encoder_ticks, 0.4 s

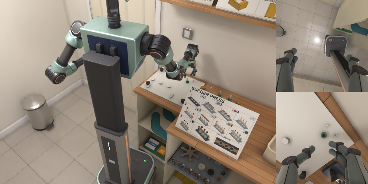R joints 28 9 66 8 -95 49, 563 -309 97, -1 0 -100, 61 -79 0, 35, tips 0 -27 146, 12 25 147, -12 26 147. L joints -39 25 138 19 -96 109, 215 283 126, 0 0 -100, 0 -100 0, 126, tips 0 75 145, 12 -74 147, -12 -74 147. Torso joints 931. Base. Camera -890 -589 1203, 67 33 -66, 42 -90 -3
2370,2147,2801,2134,967,2602,35,0,-27,146,12,25,147,-12,26,147,1600,2338,3622,2269,961,3286,126,0,75,145,12,-74,147,-12,-74,147,931,0,0,2048

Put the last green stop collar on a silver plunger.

2414,2121,2654,2109,1078,2638,35,0,-27,146,12,25,146,-12,26,147,1598,2340,3623,2271,963,3288,126,0,75,145,12,-74,147,-12,-74,147,931,0,0,2048
